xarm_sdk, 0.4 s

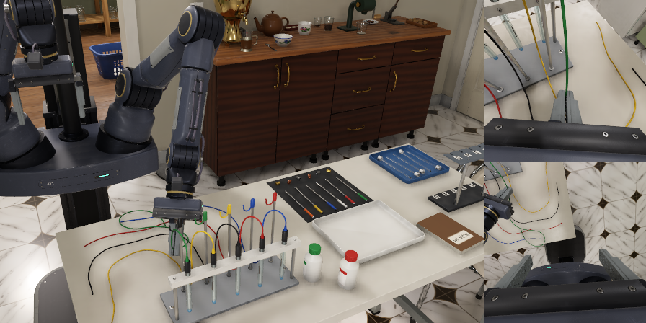R 377 -30 1162, 0 0 -100, 0 -100 0, 110. L 538 184 856, 60 -28 -75, -42 -91 0, 2. Camera 1388 20 1573, -81 31 -49, 35 94 2
right.set_servo_cartesian([376.8, -29.7, 1161.5, 179.9, 0.1, 0.0])
right.set_gripper_position(850)
left.set_servo_cartesian([538.5, 184.2, 856.3, -180.0, -41.4, -24.8])
left.set_gripper_position(12)

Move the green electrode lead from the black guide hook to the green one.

right.set_servo_cartesian([376.1, -30.0, 1161.8, 180.0, 0.0, 0.0])
left.set_servo_cartesian([485.0, 187.3, 917.1, -180.0, -37.1, -23.7])
left.set_gripper_position(0)
